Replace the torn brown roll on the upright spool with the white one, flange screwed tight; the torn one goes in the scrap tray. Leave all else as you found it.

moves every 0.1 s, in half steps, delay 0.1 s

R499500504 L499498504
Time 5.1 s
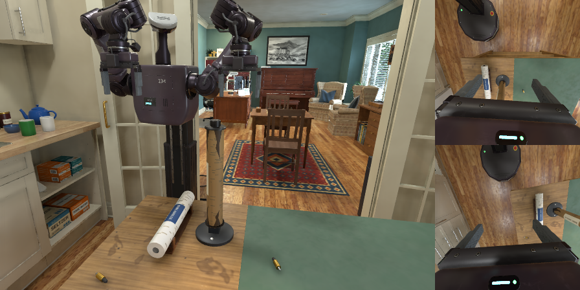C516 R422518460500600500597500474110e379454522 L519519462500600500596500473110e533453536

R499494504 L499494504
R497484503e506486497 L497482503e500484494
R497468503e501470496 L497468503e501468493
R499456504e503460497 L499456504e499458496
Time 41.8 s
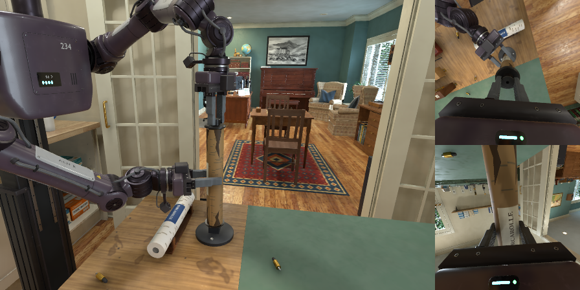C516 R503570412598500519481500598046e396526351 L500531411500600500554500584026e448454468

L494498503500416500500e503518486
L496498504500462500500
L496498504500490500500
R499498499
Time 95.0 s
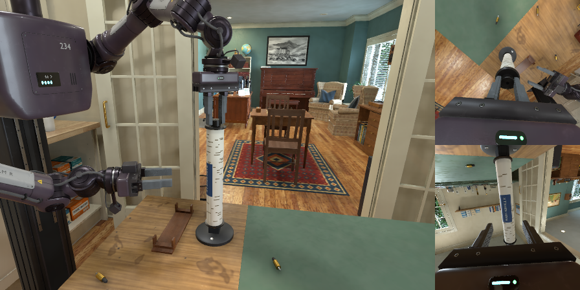C516 R470567406598501519481500598065e376527337 L499531411500600500408500460027e446450468

L497500503500608500500e500508489
L497500503500608500500e499506490
L497500503500608500500
L497500503500610500500
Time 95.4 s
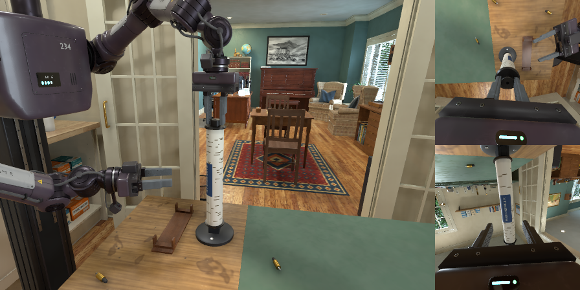C516 R470567406598501519481500598065e376527337 L499532411500600500413500550027e445450468

L497500506500592500500
L497500506500548500500
hold
hold
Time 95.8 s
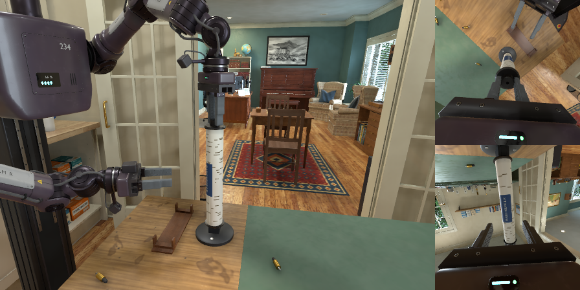C516 R470567406598501519481500598065e376527337 L499532411501600500451500587027e444447468

L497500503501498501515
L497500503501500501511
L496500504500500500500
hold
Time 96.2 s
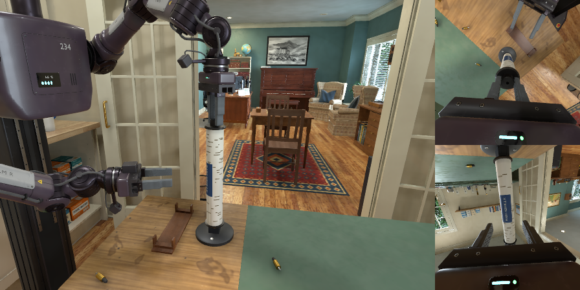C516 R470567406598501519481500598065e376527337 L500532411500600500451500587033e443447468

L499496504500496500500
L499496504500462500500
L497500503500418500500
L497500503500396500500
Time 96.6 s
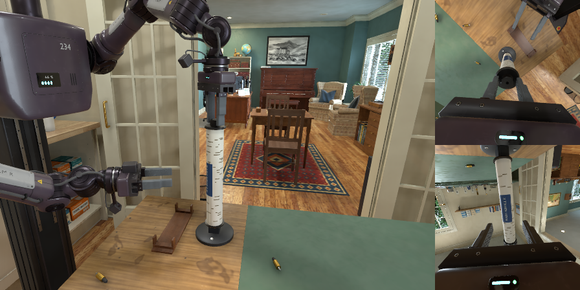C516 R470567406598501519481500598065e376527337 L499531411500600500441500580038e444447468

L499500504500392500500
L499500504500394500500
L496498504500394500500
L496498504501392499500e506518489
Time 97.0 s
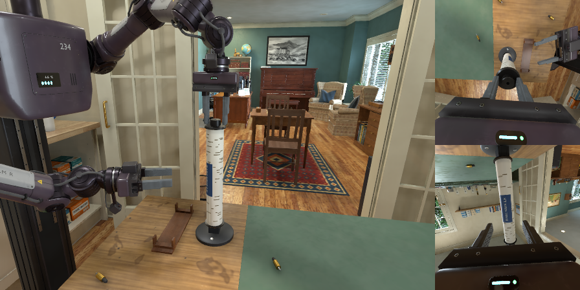C516 R470567406598501519481500598065e376527337 L500532411500600500401500512038e447453468

L496500504501392499500e500508489
L497498503500392500500e497504492
L497498503500392500500e497506494
L497498503500392500500e497504494
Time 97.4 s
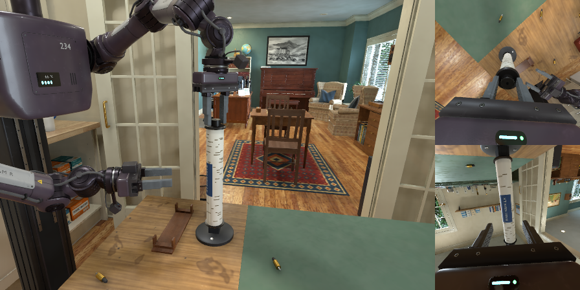C516 R470567406598501519481500598065e376527337 L500531411500600500425500434038e448454468

L496500504500392500500
L496498504501392499500e500508494
L499500504500392500500e497502492
L497498503500392500500e497504494
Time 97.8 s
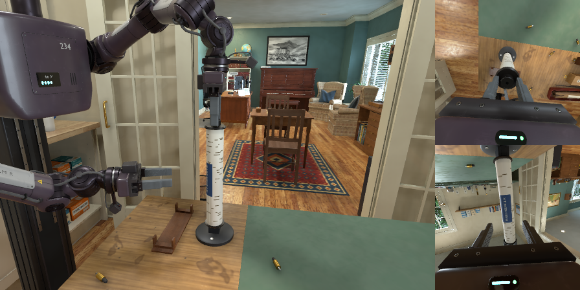C516 R470567406598501519481500598065e376527337 L499531411500600500499500400038e448454468

L496500504500392500500e499504493
L496500504501392499500e499506493
L497498506501392499500e500508492
L499498504500392500500e499508490
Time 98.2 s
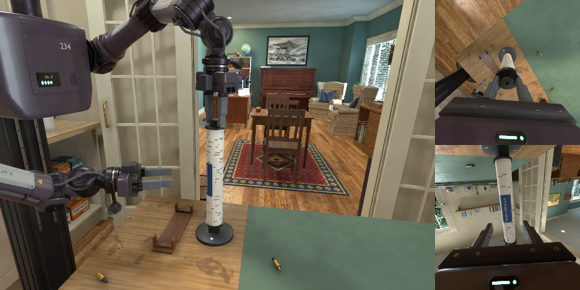C516 R470567406598501519481500598065e376527337 L499531411500600500573500432038e448454468

L497500503500392500500e497506494
L496500504500392500500e499504493
L496498504500392500500e500506494
L496498504500392500500e500508492
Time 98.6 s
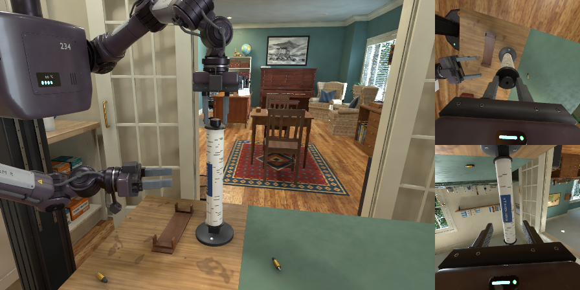C516 R470567406598501519481500598065e376527337 L500531411500600500600500509038e448454468

L499500504500394500500e497506492
L497500503500428500500
L496498504500474500500
hold
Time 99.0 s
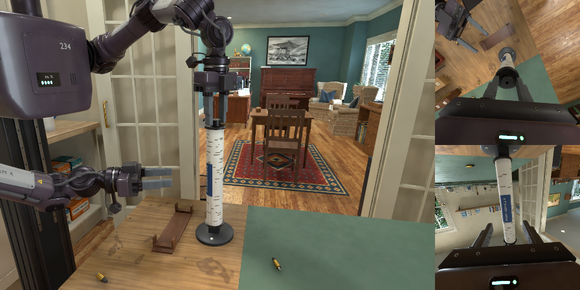C516 R470567406598501519481500598065e376527337 L500531411500600500568500573038e448454468

hold
L496500504500500500485
hold
L497500503
hold
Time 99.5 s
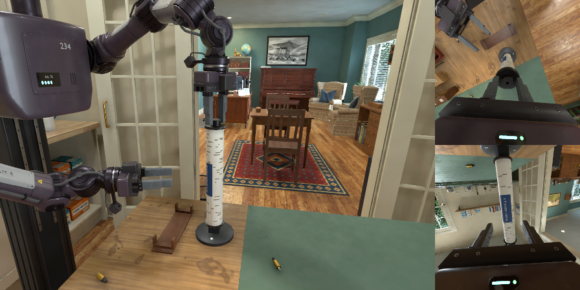C516 R470567406598501519481500598065e376527337 L499531411500600500568500574038e448454468

L497500506499500499493
hold
L499500504500504500500
L499500501500538500500
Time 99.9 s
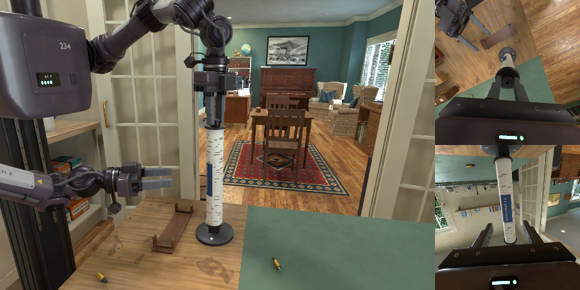C516 R470567406598501519481500598065e376527337 L499531411500600500568500574026e448454469

L497500503500580500500e487484493
L496500504500602500500
L496500504500608500500e493494496
L496500504500608500500e499506493
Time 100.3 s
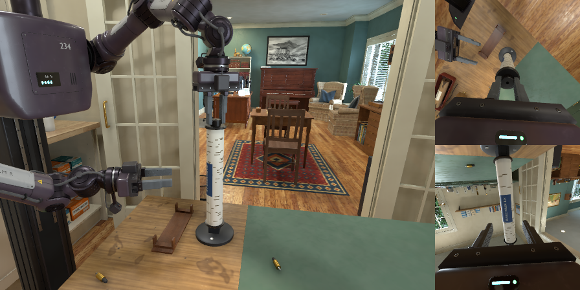C516 R470567406598501519481500598065e376527337 L500531411500600500595500530026e446451468

L497500503500608500500e500508492
L497500503499608501500e500506492
L497500503499608501500e500506492
L496500504500608500500e500508492
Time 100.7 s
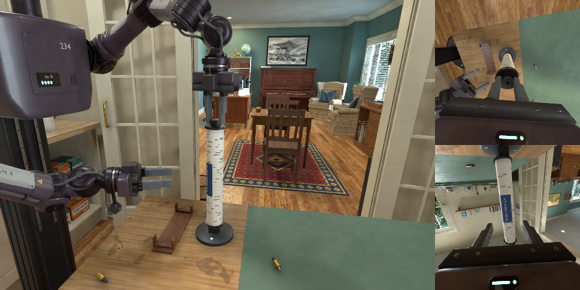C516 R470567406598501519481500598065e376527337 L500531411500600500580500441026e446450468

L496500504500608500500e500508492
L499500504499608501500e501510490
L499500504500608500500e501510490
L497500503500608500500e501508490
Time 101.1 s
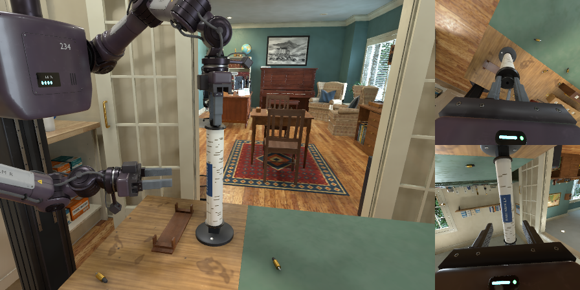C516 R470567406598501519481500598065e376527337 L500531411500600500520500402026e446451468

L496500504500608500500e500506492
L496500504500608500500e499506490
L499500504500608500500e499508490
L499500504500608500500e500508489
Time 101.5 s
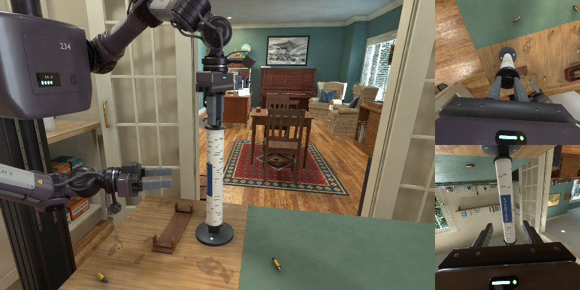C516 R470567406598501519481500598065e376527337 L499531411500600500441500419026e446451468

L497500503500608500500e499506490
L496500504500608500500e500506489
L496500504500608500500e500506492
L499500504500608500500e500506489
